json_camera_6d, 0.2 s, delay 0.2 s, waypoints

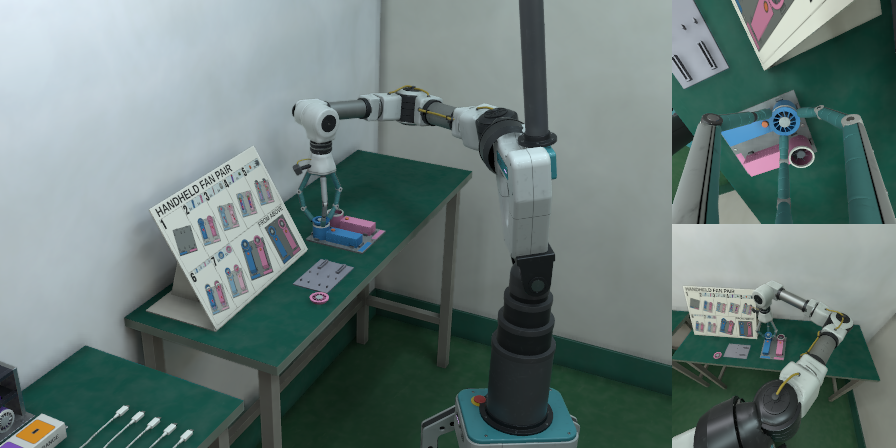R -41 -14 2373, 0 90 44, -17 -43 89, 42, tips 0 -27 199, 25 14 199, -23 13 199. Base. Camera 1097, 0 -90 -44
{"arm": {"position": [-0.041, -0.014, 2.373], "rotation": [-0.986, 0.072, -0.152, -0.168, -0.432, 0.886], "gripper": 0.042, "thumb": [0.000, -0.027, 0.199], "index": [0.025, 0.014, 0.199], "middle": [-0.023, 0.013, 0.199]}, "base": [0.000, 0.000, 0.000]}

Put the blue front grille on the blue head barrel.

{"arm": {"position": [-0.040, -0.007, 2.376], "rotation": [-0.986, 0.077, -0.149, -0.167, -0.437, 0.884], "gripper": 0.027, "thumb": [0.000, -0.013, 0.195], "index": [0.007, 0.002, 0.194], "middle": [-0.005, 0.004, 0.194]}, "base": [0.000, 0.000, 0.001]}
